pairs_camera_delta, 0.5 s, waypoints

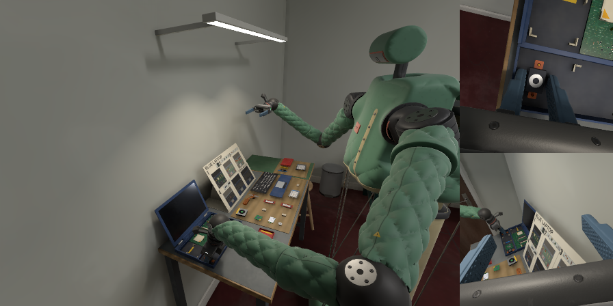R 159 -261 1379, -72 43 -55, -68 -26 68, 110. L -89 446 893, -24 82 51, 47 -36 81, 27. Base. Camera 771, -6 -92 -38

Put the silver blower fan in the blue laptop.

R: position x=+0 y=+0 z=+0 rotation rx=+0.0 ry=+0.0 rz=+0.0 | L: position x=+15 y=-71 z=+8 rotation rx=-3.5 ry=+9.0 rz=+4.2 grip=+39 | base forward=+0 left=+0 turn_left=+0.0
